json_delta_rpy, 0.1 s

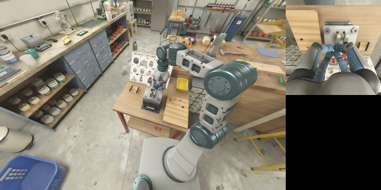R 481 137 239, 0 0 -100, 81 59 0, 7, tips 0 -13 158, 13 0 158, 0 13 157, -13 0 158. Base. Camera 13 175 747, 60 10 -80, 16 -99 0

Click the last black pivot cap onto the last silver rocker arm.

{"arm": {"position": {"x": 0.5, "y": -24.4, "z": -10.0}, "grip": 0.08, "thumb": {"thumb_x": 0.0, "thumb_y": -1.6, "thumb_z": 0.2}, "index": {"index_x": 2.1, "index_y": 0.0, "index_z": -0.6}, "middle": {"middle_x": 0.0, "middle_y": 2.4, "middle_z": 0.3}, "ring": {"ring_x": -2.1, "ring_y": 0.0, "ring_z": -0.6}}}
